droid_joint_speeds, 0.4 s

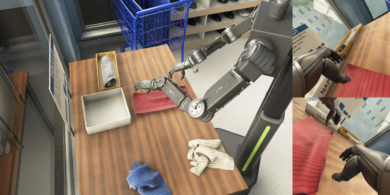R joints 31 25 -71 103 1 -63 60, 465 -2 876, 11 6 -99, 95 29 13, 50, tips 13 8 104, 18 70 106, 4 70 105, -11 71 102, -23 73 92. L joints 31 34 -53 84 1 -39 60, 609 182 880, 31 -6 -95, -95 4 -32, 49, tips 13 -8 105, 18 -70 105, 3 -70 106, -11 -71 102, -23 -73 92. Torso joints 842. Base. Camera 128 1064 1906, 31 -60 -74, -90 -43 -3

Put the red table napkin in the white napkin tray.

[0.32, -0.07, -0.11, -0.35, 0.68, 0.42, -0.57, 0.38, 0.000, 0.000, 0.000, 0.000, 0.000, 0.000, 0.000, 0.000, 0.000, 0.000, 0.000, 0.000, 0.000, 0.000, 0.000, -0.32, 0.26, 0.12, 0.58, 0.02, -0.50, 0.31, 0.38, 0.000, 0.000, 0.000, 0.000, 0.000, 0.000, 0.000, 0.000, 0.000, 0.000, 0.000, 0.000, 0.000, 0.000, 0.000, -0.001, 0.000, 0.000, 0.000]
